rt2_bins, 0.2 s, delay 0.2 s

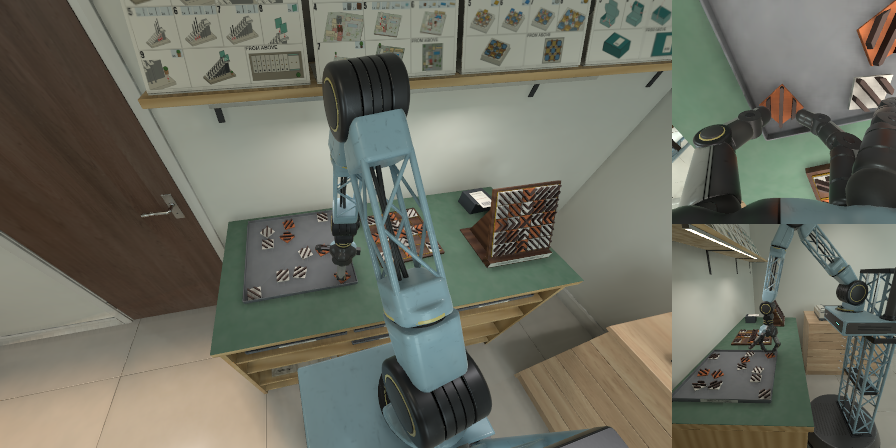R 549 22 49, 0 0 -100, 93 -36 0, 33, tips 0 -30 175, 30 123 159, 0 27 177, -30 124 158. Base. Head -14 47. Camera 17 184 921, 66 -17 -73, -24 -97 0

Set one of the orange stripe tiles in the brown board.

0 128 128 127 128 128 128 208 128 129 128 128 128 127 128 128 128 128 128 128 128 128 128 128 128
